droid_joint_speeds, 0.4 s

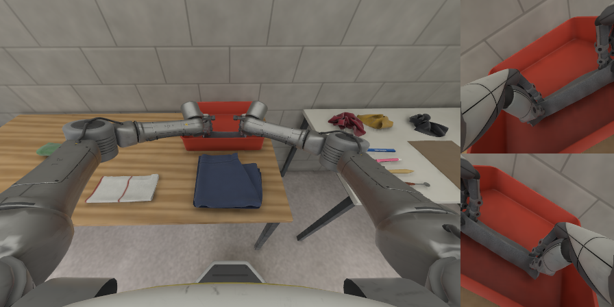R joints 63 29 -70 73 40 -55 67, 803 -63 67, -2 14 -99, 100 4 -1, 3, tips 16 38 135, 26 56 136, 5 58 136, -11 49 130. L joints 68 38 -83 77 46 -46 74, 803 119 67, -1 -14 -99, -100 3 1, 5, tips 16 -38 135, 25 -59 136, 6 -60 135, -11 -55 130. Torso joints 748. Base. Head 0 49. Camera 136 0 644, 66 0 -75, 0 -100 0

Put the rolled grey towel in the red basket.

[0.04, 0.00, -0.06, -0.03, 0.22, -0.02, -0.09, 1.00, 0.000, 0.000, 0.000, 0.000, 0.000, 0.000, 0.000, 0.000, 0.000, 0.000, 0.000, 0.000, 0.02, -0.02, -0.02, -0.02, 0.22, -0.03, -0.14, 1.00, 0.000, 0.000, 0.000, 0.000, 0.000, 0.000, 0.000, 0.000, 0.000, 0.000, 0.000, 0.000, 0.001, 0.000, 0.000, 0.000, 0.00, 0.00]
